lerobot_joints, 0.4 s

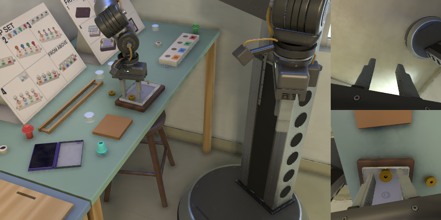R joints 62 37 -102 112 -71 -31 118, 365 -241 47, 0 0 -100, 70 -72 0, 42. L joints -36 122 32 130 -67 14 109, 382 419 351, 0 0 -100, -68 -74 0, 40. Torso joints 834. Base. Camera 866 804 781, -43 -70 -57, -84 54 -3
{"right_j1.pos": 62.1, "right_j2.pos": 37.2, "right_j3.pos": -102.0, "right_j4.pos": 112.3, "right_j5.pos": -70.8, "right_j6.pos": -31.2, "right_j7.pos": 117.8, "right_grip.pos": 38, "left_j1.pos": -36.2, "left_j2.pos": 122.2, "left_j3.pos": 31.7, "left_j4.pos": 130.3, "left_j5.pos": -66.5, "left_j6.pos": 13.6, "left_j7.pos": 108.8, "left_grip.pos": 36, "t1.pos": 834.1, "forward.pos": 0.0, "left.pos": 0.0, "turn_left.pos": 0.0}

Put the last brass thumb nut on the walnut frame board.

{"right_j1.pos": 65.9, "right_j2.pos": 41.9, "right_j3.pos": -102.9, "right_j4.pos": 115.3, "right_j5.pos": -70.7, "right_j6.pos": -28.5, "right_j7.pos": 87.3, "right_grip.pos": 38, "left_j1.pos": -36.2, "left_j2.pos": 122.2, "left_j3.pos": 31.7, "left_j4.pos": 130.4, "left_j5.pos": -66.5, "left_j6.pos": 13.5, "left_j7.pos": 108.9, "left_grip.pos": 36, "t1.pos": 833.9, "forward.pos": 0.0, "left.pos": 0.0, "turn_left.pos": 0.0}
